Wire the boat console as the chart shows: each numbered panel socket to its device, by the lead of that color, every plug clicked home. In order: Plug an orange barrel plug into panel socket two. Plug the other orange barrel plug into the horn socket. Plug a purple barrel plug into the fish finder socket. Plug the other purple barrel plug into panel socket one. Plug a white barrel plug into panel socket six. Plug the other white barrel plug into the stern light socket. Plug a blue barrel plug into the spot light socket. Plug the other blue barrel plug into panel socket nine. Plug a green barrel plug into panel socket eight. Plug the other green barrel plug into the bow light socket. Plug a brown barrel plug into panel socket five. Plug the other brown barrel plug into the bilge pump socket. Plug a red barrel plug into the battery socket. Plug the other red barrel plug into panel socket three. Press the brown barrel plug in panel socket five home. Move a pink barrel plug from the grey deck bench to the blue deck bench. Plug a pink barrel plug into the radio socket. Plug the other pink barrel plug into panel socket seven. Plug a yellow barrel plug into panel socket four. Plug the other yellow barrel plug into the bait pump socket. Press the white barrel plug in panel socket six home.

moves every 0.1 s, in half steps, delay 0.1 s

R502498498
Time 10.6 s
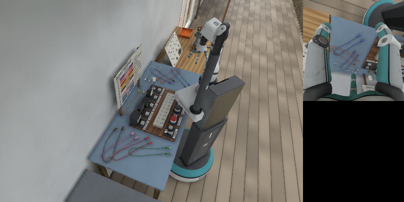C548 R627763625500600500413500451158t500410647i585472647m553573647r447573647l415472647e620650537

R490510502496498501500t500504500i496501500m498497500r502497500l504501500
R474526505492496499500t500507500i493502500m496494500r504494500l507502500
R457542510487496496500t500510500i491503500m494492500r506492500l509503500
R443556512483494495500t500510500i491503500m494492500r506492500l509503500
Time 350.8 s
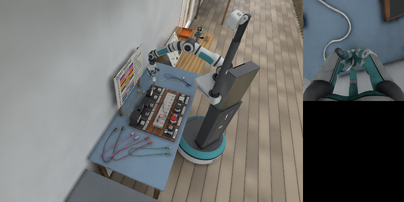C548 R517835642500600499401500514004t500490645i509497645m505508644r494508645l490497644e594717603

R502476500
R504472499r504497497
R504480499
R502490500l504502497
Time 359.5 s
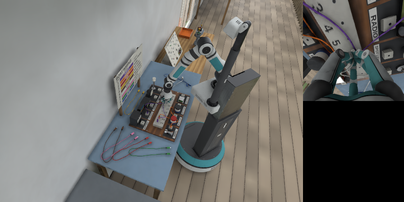C548 R548826537500600500507500600001t500493644i508498645m505507644r495507645l491497645e602677539

R502514498
R502504498
R502494498
R502492498
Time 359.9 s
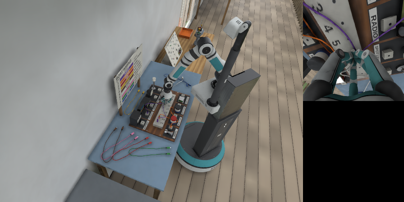C548 R548826537500600500507500600001t500493644i508498645m505507644r495507645l491497645e603677539

hold
hold
R502500500
R502510500
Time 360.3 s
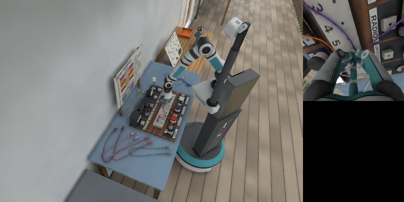C548 R548826537500600500507500600001t500493644i508498645m505507644r495507645l491497645e603677539

R502510500
Rl536511463
R502506500t500518486i473509474m484477475r517476475l528509475
R502502500t500500497i494502493m496494493r504494493l507502493
R502500500t500488502i511496501m506508501r494508501l491497501
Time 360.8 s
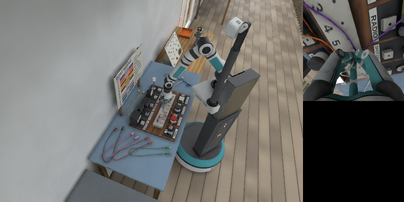C548 R548826537500600500507500600001t500492644i508498645m505507644r495507645l491497645e602677539

R502496500500500500500t500486503i513496502m508511503r492511502l487496502
R502492500t500487504i515495504m509512504r491512504l486496504
R502492500t500495501i507498502m504506502r496506502l493498502
R502492502i502499501m501501501r499501501l499499501
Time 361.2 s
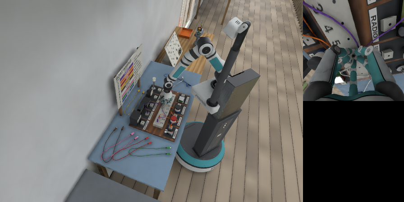C548 R548826537500600500507500600025t500479646i519494646m512516646r488516646l481494646e603677539

R502488502t500501500i499500500l501500500
R502480500t500501500r501499500
R502472500
R502464500
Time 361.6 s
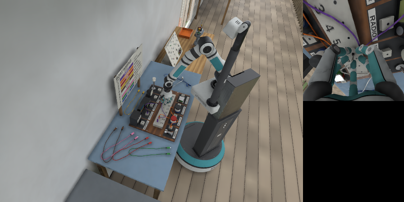C548 R548823537500600500507500600028t500478647i521493647m513518647r487518647l479493647e605675539

R503456506500502502500
R505456528498514509500
R506462554494528513500
R506478576493538518500
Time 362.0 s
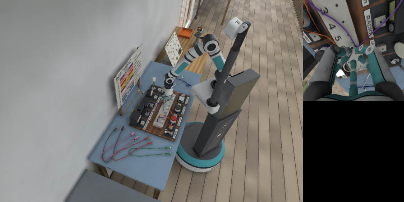C548 R548814541496600499514502599027t500478647i521493647m513517647r487517647l479493647e614669542

R501492585493544518500
R499498586495546517500
R499498584497546519500
R499498582500546520500
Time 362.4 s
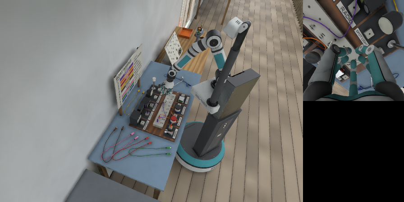C548 R548812557484599497541510591027t500478647i521493647m513517647r487517647l479493647e617668548

R501498581502546520500
R503498583504544520500
R507500580504544520500
R508500566503538518500
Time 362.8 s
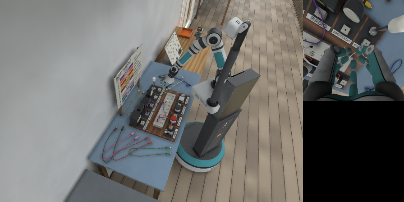C548 R547812576469595505568518571027t500478647i521493647m513517647r487517647l479493647e620667554

R509500551504528513500
R510500545504524511500
R513502546504526511500
R519502547506526509500
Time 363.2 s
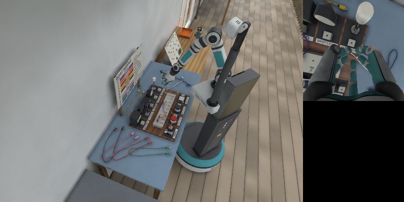C548 R547811589462591516581525553027t500478647i521493647m513517647r487517647l479493647e621667557

R523500549506526509500
R525500550508528509500
R535502559510536510500
R549502566512544512500
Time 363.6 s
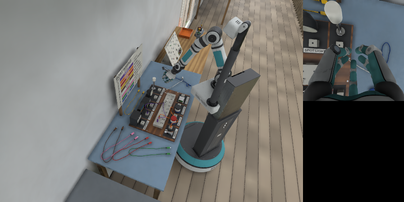C548 R551811600459587528588529537027t500478647i521493647m513517647r487517647l479493647e621668560

R565500567514546510500
R576500561516546507500
R587502553517548505500
R596506546519548503500
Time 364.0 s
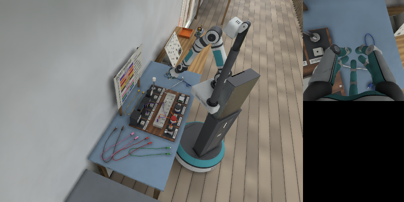C548 R566811617468580551594535505027t500478647i521493647m513517647r487517647l479493647e622668564

R605514540518546497500
R608522535517544493500
R603536528516540489500
R589550520513534483500
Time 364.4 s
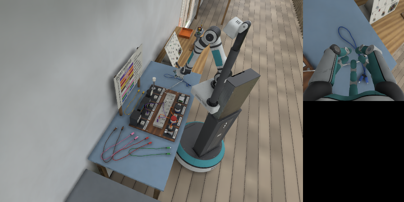C548 R586814625487573567592534481027t500478647i521493647m513517647r487517647l479493647e619671567

R563560513509524482500
R540564507505516485500
R523560504500508490500
R512548500497504492500
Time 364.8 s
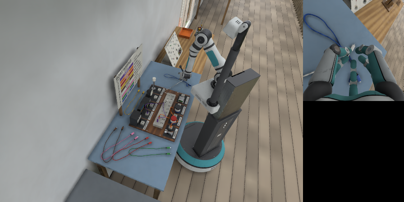C548 R601827629508569572590526465027t500478647i521493647m513517647r487517647l479493647e607683576

R506526499
hold
hold
hold
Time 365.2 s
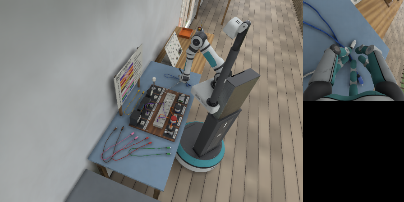C548 R602834629512569571590522463027t500478647i521493647m513517647r487517647l479493647e603689580

R504504520500498500500t500498500i501500500m501502500r499502500l499500500
R503510538500496500500i502500500
R504516544
R503520540i501500500l499500500
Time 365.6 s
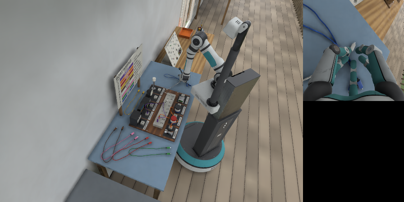C548 R603835633511569571591522464030t500477647i521493647m513519647r487518647l479493647e604690583

R503520528
R504518511t500502500i498500500m498498500r501498500l502500500
R502512502t500505500i495501500m496495500r503495500l505502500
R502508500t500508500i492503500m495492499r505493500l507503500
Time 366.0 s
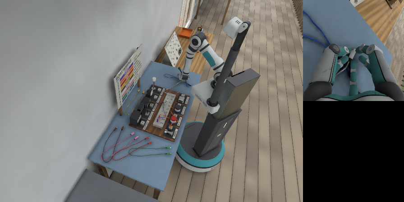C548 R603839640511569571591522465030t500477647i522493647m513519647r487519647l479493646e604695588

R502506502t500510500i490503500m496495499r504494500l506503501
R504504499t500505500i495502500m497495500r503495500
Rt500503500i497501499m498497500l501502500
R502500498t500504498i494502497m496495497r503494497l504504497
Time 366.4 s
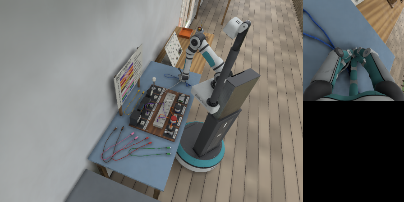C548 R603841640511569571591522465013t500486647i513496647m509512647r492513647l488494647e603696589

R502500498t500506496i491503495m495493495r505491494l507505495
R503500495t500506497r505491495l507505496
Ri494502497r504492496
hold
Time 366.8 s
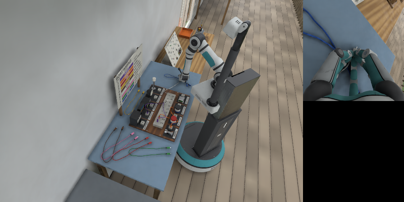C548 R603841639511569571591522465007t500488646i510497645m506509645r494511646l489494645e603696589

hold
hold
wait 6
R504496497
R504492497
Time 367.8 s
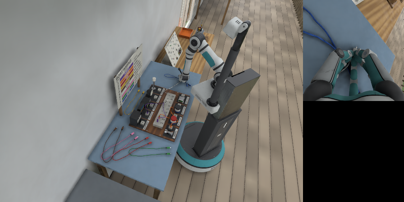C548 R603841639511569571591522465007t500488646i510497645m506509645r494511647l489494646e603696589

R502488500
R502482502496498503500
R507474503475490509500
R511470504452482517500
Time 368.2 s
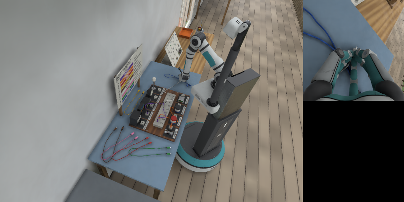C548 R603839639510570571591522465007t500489646i510497645m506509645r494511647l489494646e605693588

R515472505442474517500
R515476505446470514500i494502497m496495497l507504496
R511484504463476507500
R509490502480486502500t500500501i501500501m500500501r499500500l498501500
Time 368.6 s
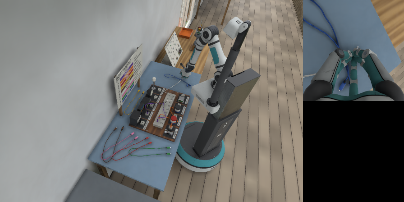C548 R605834639490593537595520475006t500489646i510497645m506509645r494510646l489495646e628678590

R504494501488490500500t500502499i498501499m499499499r502496498l503502498
R504496501490490500500i497501498m499498498
R504498501492492499500r503495497
R500496502492492501500
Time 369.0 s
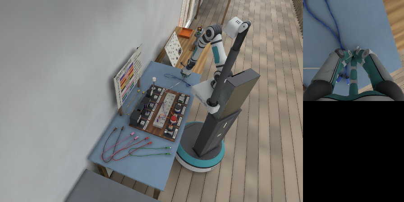C548 R606833639488596527597517481007t500489646i510497646m507509645r494511647l488495646e631678591

R500496502490492502500m498498499
R506496501490492500500
R508496501489492498500
R504496501489490498500
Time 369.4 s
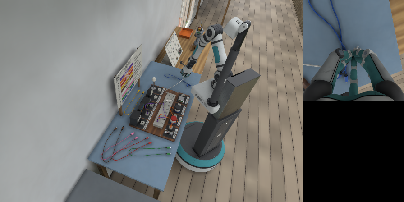C548 R606833639486597520597517485007t500489646i510497646m507509646r494510646l488495646e633678592

R503498504481478495500
R503496508470462489500
R502496510465452484500
R500498510466448480500
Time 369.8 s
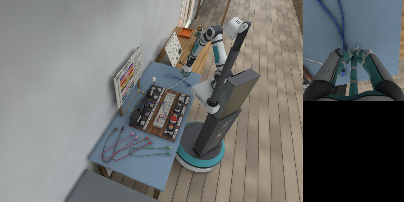C548 R606832640489599503599511501007t500489646i510497646m507509646r494510646l488495646e633680595

R496500509467448476500
R491500508470448471500
R487502506473450466500
R485504505475450464500
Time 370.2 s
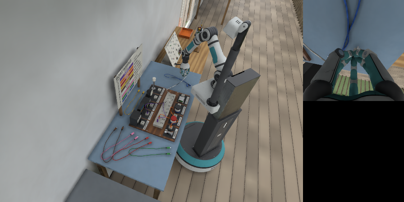C548 R606832642512597478592498538007t500489646i510497646m507509646r494510646l488495646e627689602

R482508503477452462500
R482510503478456459500
R488506500486470470500
R496502499494488487500
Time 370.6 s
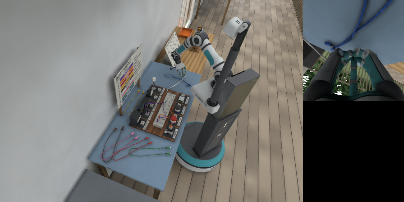C548 R603834643548583472569483570007t500489646i510497646m507509646r494510646l488495646e613705605

hold
hold
hold
R498496488500500498500
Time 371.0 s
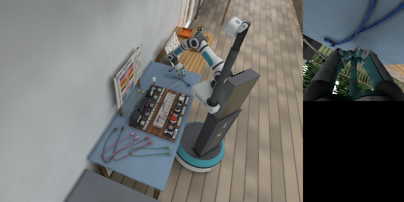C548 R602834643554580473564481574007t500489646i510497646m507509646r494510646l488495646e610709605

R493494475499500496500
R489494459497500494500
R484498448495500493500
R481502442494500491500
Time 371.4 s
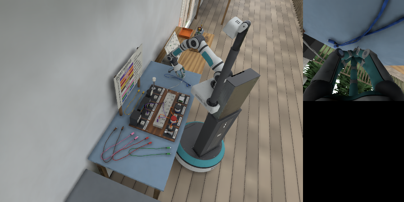C548 R600833636557577472564480574007t500489646i510497646m507509646r494510646l488495646e607708602

R481506440494500489500
R484508448496500491500
R489506461497500492500
R496502480
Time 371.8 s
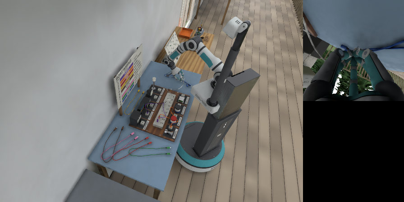C548 R596834625562572470562478575007t500489646i510497646m507509646r494510646l488495646e602710599

R501500494
hold
hold
R500498500500486500500
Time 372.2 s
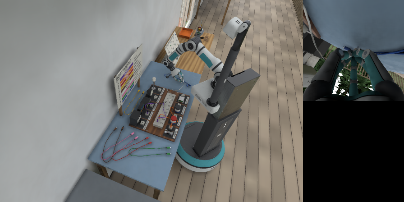C548 R595835623563571469562478576007t500489646i510497646m507509646r494510646l488495646e601710598

R500498498498470498500
R499498496497460496500
R499500496499454494500
R499498496501456494500
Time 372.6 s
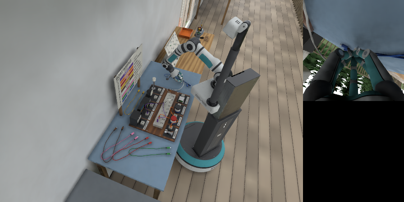C548 R595835623571569484542478588007t500489646i510497646m507509646r494510646l488495646e598710594

R500498498501464496500
R502498500500480498500
hold
R502498500
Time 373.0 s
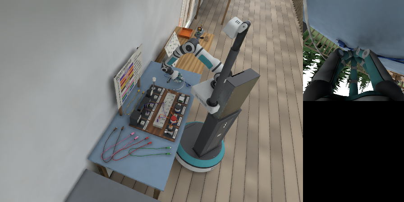C548 R595835623574567500521477595007t500489646i510497646m507509646r494510646l488495646e594708589

hold
hold
R500498500499500496500
R498500500499500492500
R498504500499500492500
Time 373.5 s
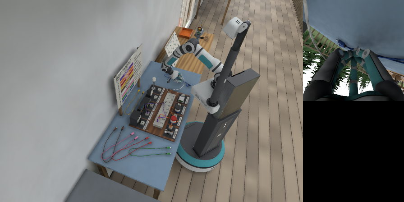C548 R595835623575566499521477595007t500489646i510497646m507509646r494510646l488495646e594709589

R500506500497500492500
R502508498
R498508498
R492508499501500506500
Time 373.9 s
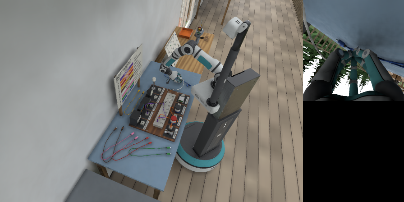C548 R594836623579562498520478595007t500489646i510497646m507509646r494510646l488495646e592714590

R484510499501500514500
R481506497501500528500
R484502499501500540500
R492500499503500548500
